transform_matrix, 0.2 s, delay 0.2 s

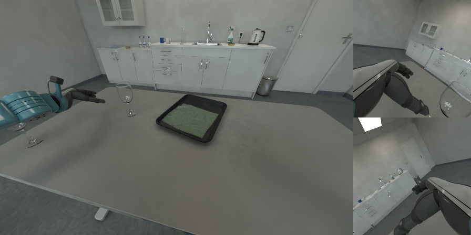R 628 -281 355, 74 62 -26, 64 -77 0, 96, tips 15 -12 123, 21 106 124, 4 106 125. L 673 475 119, 78 -43 -45, -48 -88 -1, 88, tips 15 5 125, 21 -98 126, 4 -97 126. Camera 287 20 357, 79 18 -59, 22 -97 0
right matrix: 0.205 0.643 0.738 0.628 0.167 -0.766 0.621 -0.281 0.964 -0.004 -0.265 0.355; gripper: 0.096; thumb: 0.015 -0.012 0.123; index: 0.021 0.106 0.124; middle: 0.004 0.106 0.125
left matrix: 0.393 -0.482 0.783 0.673 -0.224 -0.876 -0.427 0.475 0.892 -0.007 -0.452 0.119; gripper: 0.088; thumb: 0.015 0.005 0.125; index: 0.021 -0.098 0.126; middle: 0.004 -0.097 0.126

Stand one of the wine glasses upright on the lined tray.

right matrix: 0.206 0.642 0.738 0.628 0.167 -0.766 0.620 -0.281 0.964 -0.004 -0.265 0.355
left matrix: 0.376 -0.560 0.738 0.652 -0.259 -0.828 -0.497 0.436 0.890 -0.004 -0.457 0.120; gripper: 0.091; thumb: 0.015 0.006 0.124; index: 0.021 -0.101 0.125; middle: 0.004 -0.100 0.125
